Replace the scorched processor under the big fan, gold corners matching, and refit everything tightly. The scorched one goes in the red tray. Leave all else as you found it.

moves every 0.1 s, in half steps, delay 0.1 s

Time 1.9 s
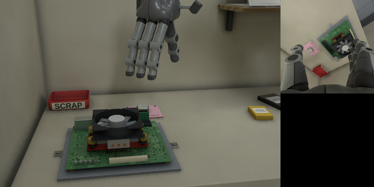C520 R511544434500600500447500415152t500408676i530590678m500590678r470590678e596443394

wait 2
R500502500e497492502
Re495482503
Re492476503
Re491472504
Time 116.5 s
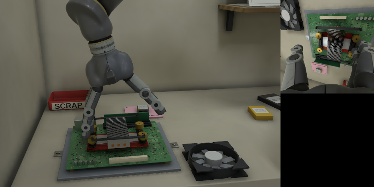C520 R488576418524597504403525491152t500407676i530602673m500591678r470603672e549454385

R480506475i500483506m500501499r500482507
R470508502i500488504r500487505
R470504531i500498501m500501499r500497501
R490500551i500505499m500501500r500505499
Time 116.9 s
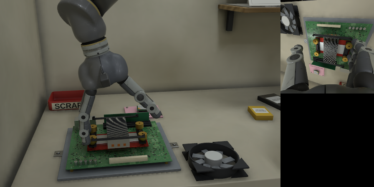C520 R485576413525597504404525488152t500407676i530584680m500590678r470584680e547457384

R517500552i500507498r500507498
R533500519
R536498485
R528498473r500501499
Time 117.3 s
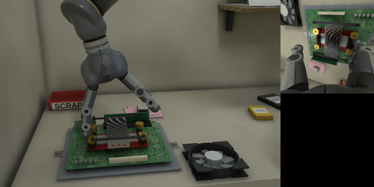C520 R486577422525597503404525487152t500407676i530590678m500594677r470590679e547457388

R522500465m500492503r500496501
R516498457i500492503m500489505r500492503
R507498451i500488505m500488505r500487505
R494500453i500484507m500495502r500482508
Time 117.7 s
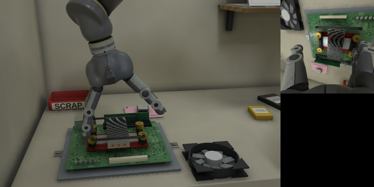C520 R489576419524597504403525492152t500407676i530602673m500593677r470603672e549454386

R480504472i500483507m500501500r500481508
R470506502i500488504m500502499r500487505
R472504530i500498501r500496502
R493500552i500505499r500505499
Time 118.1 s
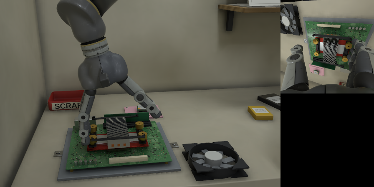C520 R484576413525597504404525488152t500407676i530585680m500590678r470584680e547457384

R515500553i500507498r500507498
R531500520r500506498e513484501
R536498485r500503499
R529498472
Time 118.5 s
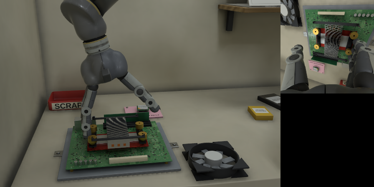C520 R486577422525597503404525487152t500407676i530591678m500594677r470590679e547457388

R522500465i500495501m500493503r500496501
R514498458i500491503m500490504r500491503
R508498453i500487506m500489505r500486506
R494500453i500483508m500496502r500481508
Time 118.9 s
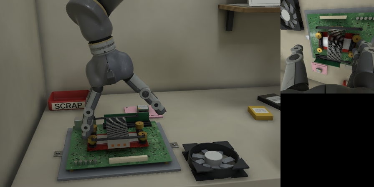C520 R489576418525597504404525491152t500407676i530602672m500592677r470604672e549454385

R480504472i500482508m500501500r500480508
R470506502i500487505r500485505
R470504526i500497501r500494502
R481500528i500505498r500504499
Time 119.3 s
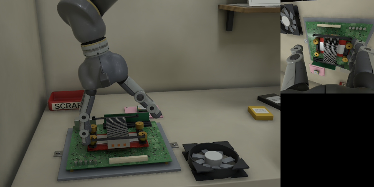C520 R485576413525597504404525488152t500407676i530584681m500590678r470584680e547457384

Ri500507497r500507498
Rr500507498
hold
R502500503
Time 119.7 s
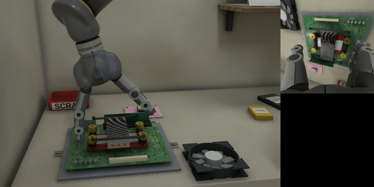C520 R482576417525597503404526487152t500407676i530589678m500590678r470588679e545459386

R510500525
R521500539
R531500520
R537498486
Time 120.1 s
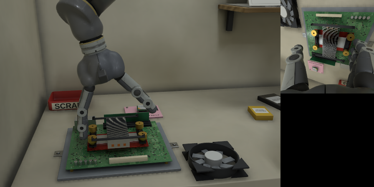C520 R484576421525597504404526487152t500407676i530590678m500590678r470590678e546459388

R529498472
R522500465m500493503
R514498458i500492504m500490504r500491504
R508498453i500488506m500490504r500487506
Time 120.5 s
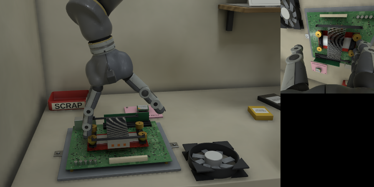C520 R489577420525597504404525491152t500407676i530599674m500597675r470600674e549455387

R494502453i500484508m500496502r500482508
R479506471i500483507m500501500r500481507
R471506504i500488504r500487505
R472504532i500499500r500499501
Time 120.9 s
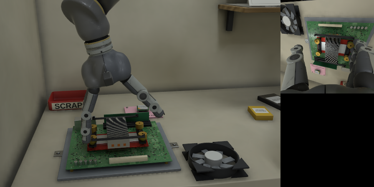C520 R486576412524597504404524489152t500407676i530588680m500590678r470588679e548455384

R490500551i500505498r500506498
R514500551i500507498r500506498
R531500520i500505498e513484501
R537500486r500502499
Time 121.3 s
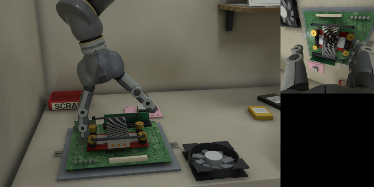C520 R484576421526597503404526487152t500407676i530588679m500590678r470588679e546459389

R529498472
R522500465i500495502m500493503
R516498457i500492504m500490504r500492504
R508498453i500488506m500490504r500487506
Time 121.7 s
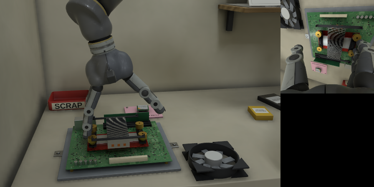C520 R488577420525597504404525491152t500407676i530600674m500597676r470600674e548455386

R494500453i500484507m500496501r500482508
R479506473i500483507m500501500r500481508
R470508502i500487504m500502499r500487505
R472504532i500498501r500497501
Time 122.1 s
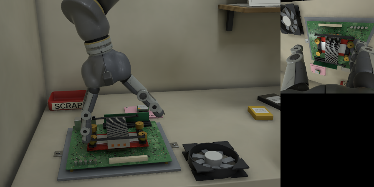C520 R486576412524597504404524489152t500407676i530588679m500590678r470588679e548455383

R493500552i500505498r500505498
R516500550i500507498r500507497
R531498520r500506498
R534498486r500503499
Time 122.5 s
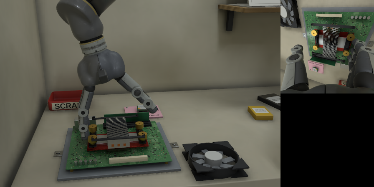C520 R485576422526597503404526487152t500407676i530588679m500590678r470588679e546459388

R528500473m500496502
R522500465i500496501m500492503
R515498455i500493503m500488506r500493503
R507500448i500490503m500486506r500490504
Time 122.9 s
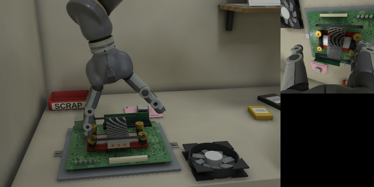C520 R489576421524597504404525491152t500407676i530597675m500600674r470598675e549455387

R494500443i500489505m500485507r500487506
R481504450i500486506m500493503r500484507
R470508499i500488505m500501500r500486506
R469506529i500499500m500502499r500497501
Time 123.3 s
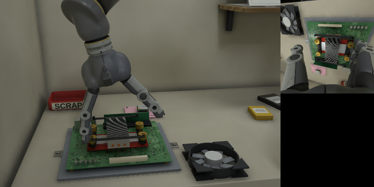C520 R486575412524597504403524491152t500407676i530589679m500588679r470590679e548455384

R482500530i500504499r500503499
R494498509i500505498m500502499r500505498
R500500500r500504498
Ri500501499
